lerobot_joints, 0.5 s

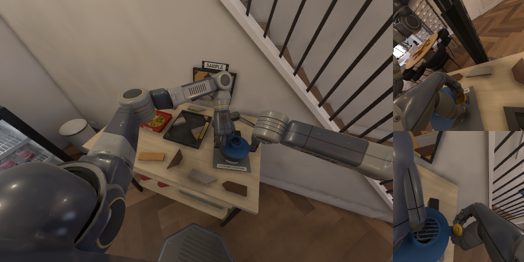R joints 27 95 -92 104 57 -91 97, 502 -85 115, 1 0 -100, 95 -31 1, 22, tips 14 27 125, 24 63 126, 6 66 126, -10 43 56, -22 42 50. L joints 17 89 -86 58 123 -105 -106, 467 64 115, -1 -1 -100, 89 46 -1, 23, tips 17 -26 125, 24 -64 125, 7 -65 125, -10 -43 56, -22 -42 51. Torso joints 494. Base. Head 20 47. Camera 109 28 555, 64 23 -73, 34 -94 0
{"right_j1.pos": 26.5, "right_j2.pos": 94.9, "right_j3.pos": -92.1, "right_j4.pos": 104.2, "right_j5.pos": 56.8, "right_j6.pos": -90.6, "right_j7.pos": 96.6, "right_grip.pos": 23, "right_thumb_x.pos": 14.4, "right_thumb_y.pos": 27.0, "right_thumb_z.pos": 124.6, "right_index_x.pos": 24.4, "right_index_y.pos": 62.6, "right_index_z.pos": 125.9, "right_middle_x.pos": 5.9, "right_middle_y.pos": 66.2, "right_middle_z.pos": 125.9, "right_ring_x.pos": -10.1, "right_ring_y.pos": 42.7, "right_ring_z.pos": 55.9, "right_little_x.pos": -22.0, "right_little_y.pos": 41.8, "right_little_z.pos": 50.5, "left_j1.pos": 17.1, "left_j2.pos": 88.7, "left_j3.pos": -86.0, "left_j4.pos": 58.5, "left_j5.pos": 122.8, "left_j6.pos": -104.8, "left_j7.pos": -105.7, "left_grip.pos": 24, "left_thumb_x.pos": 17.1, "left_thumb_y.pos": -26.4, "left_thumb_z.pos": 124.6, "left_index_x.pos": 24.3, "left_index_y.pos": -63.9, "left_index_z.pos": 125.4, "left_middle_x.pos": 6.8, "left_middle_y.pos": -64.9, "left_middle_z.pos": 125.2, "left_ring_x.pos": -10.2, "left_ring_y.pos": -42.9, "left_ring_z.pos": 55.5, "left_little_x.pos": -22.0, "left_little_y.pos": -41.7, "left_little_z.pos": 50.6, "t1.pos": 494.2, "forward.pos": 0.0, "left.pos": 0.0, "turn_left.pos": 0.0, "pan.pos": 20.1, "tilt.pos": 47.0}

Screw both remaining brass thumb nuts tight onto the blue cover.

{"right_j1.pos": 41.8, "right_j2.pos": 96.5, "right_j3.pos": -93.5, "right_j4.pos": 106.2, "right_j5.pos": 68.7, "right_j6.pos": -57.5, "right_j7.pos": 47.2, "right_grip.pos": 33, "right_thumb_x.pos": 14.5, "right_thumb_y.pos": 23.7, "right_thumb_z.pos": 124.6, "right_index_x.pos": 24.4, "right_index_y.pos": 70.6, "right_index_z.pos": 125.8, "right_middle_x.pos": 5.9, "right_middle_y.pos": 69.7, "right_middle_z.pos": 125.8, "right_ring_x.pos": -10.1, "right_ring_y.pos": 41.7, "right_ring_z.pos": 59.9, "right_little_x.pos": -21.6, "right_little_y.pos": 40.2, "right_little_z.pos": 55.1, "left_j1.pos": 33.7, "left_j2.pos": 87.5, "left_j3.pos": -85.6, "left_j4.pos": 78.8, "left_j5.pos": 120.5, "left_j6.pos": -77.7, "left_j7.pos": -66.4, "left_grip.pos": 32, "left_thumb_x.pos": 16.0, "left_thumb_y.pos": -23.5, "left_thumb_z.pos": 124.5, "left_index_x.pos": 23.5, "left_index_y.pos": -69.1, "left_index_z.pos": 125.5, "left_middle_x.pos": 6.9, "left_middle_y.pos": -68.4, "left_middle_z.pos": 125.2, "left_ring_x.pos": -10.3, "left_ring_y.pos": -42.5, "left_ring_z.pos": 56.4, "left_little_x.pos": -21.6, "left_little_y.pos": -41.7, "left_little_z.pos": 50.6, "t1.pos": 496.1, "forward.pos": 0.0, "left.pos": 0.0, "turn_left.pos": 0.0, "pan.pos": 20.0, "tilt.pos": 47.0}
